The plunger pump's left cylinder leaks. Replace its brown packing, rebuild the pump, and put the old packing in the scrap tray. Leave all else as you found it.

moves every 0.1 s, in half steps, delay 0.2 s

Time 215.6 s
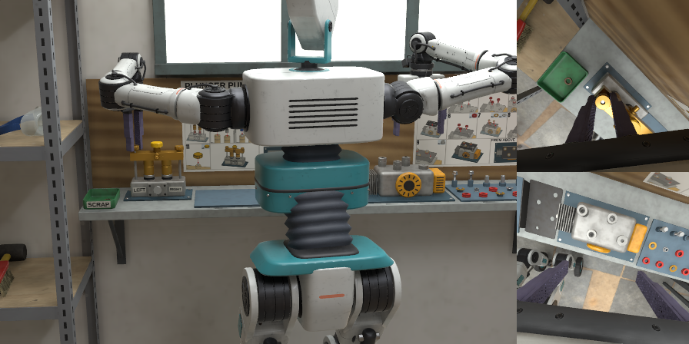C514 R619603784500600500598500519128e666553728 L403618802500600500556500583027e406562728

L500500500500542500500
L500500500500478500500
L500500500500422500500
L500500500500396500500
L500500500501392498500
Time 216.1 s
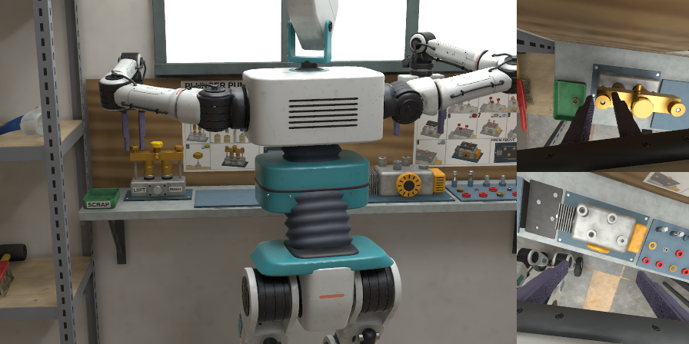C514 R619603784500600500598500519128e666553728 L403618802500600500592500538034e406563728

L500500500501392498500e498494499
L500500500500392500500
L500500500500392500500
L500500500500394500500
L500500500500394500500
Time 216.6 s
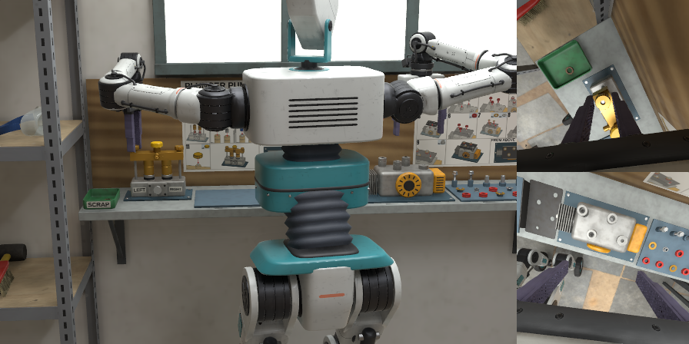C514 R619603784500600500598500519128e666553728 L403618802500600500518500598034e406562728

L500500500500398500488
L500500500500422500500
L500500500500458500500
L500500500500520500500
L500500500500578500500
